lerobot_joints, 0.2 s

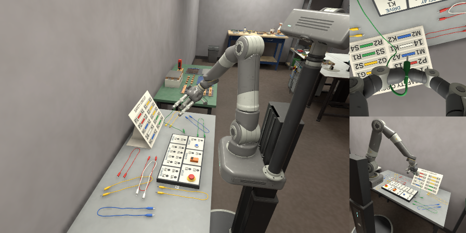R joints 71 10 6 125 -112 -50 15, 405 -363 1168, 62 3 -79, 23 95 22, 4, tips 0 -17 158, 30 120 161, 0 11 161, -30 126 155. Torso joints 875. Base. Camera 303 886 1844, 10 -85 -51, -99 -13 2
{"j1.pos": 70.8, "j2.pos": 9.8, "j3.pos": 6.2, "j4.pos": 125.2, "j5.pos": -112.2, "j6.pos": -50.3, "j7.pos": 15.3, "grip.pos": 3, "thumb_x.pos": 0.0, "thumb_y.pos": -16.5, "thumb_z.pos": 158.2, "index_x.pos": 30.3, "index_y.pos": 119.9, "index_z.pos": 161.3, "middle_x.pos": 0.0, "middle_y.pos": 10.9, "middle_z.pos": 161.2, "ring_x.pos": -30.3, "ring_y.pos": 125.7, "ring_z.pos": 155.2, "t1.pos": 875.1, "forward.pos": 0.0, "left.pos": 0.0, "turn_left.pos": 0.0}

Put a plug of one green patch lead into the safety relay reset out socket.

{"j1.pos": 71.1, "j2.pos": 11.5, "j3.pos": 9.3, "j4.pos": 130.8, "j5.pos": -107.4, "j6.pos": -44.8, "j7.pos": 0.9, "grip.pos": 0, "thumb_x.pos": 0.0, "thumb_y.pos": -5.3, "thumb_z.pos": 152.0, "index_x.pos": 30.3, "index_y.pos": 120.2, "index_z.pos": 161.1, "middle_x.pos": 0.0, "middle_y.pos": -8.5, "middle_z.pos": 148.2, "ring_x.pos": -30.3, "ring_y.pos": 125.8, "ring_z.pos": 155.2, "t1.pos": 874.7, "forward.pos": 0.0, "left.pos": 0.0, "turn_left.pos": 0.0}
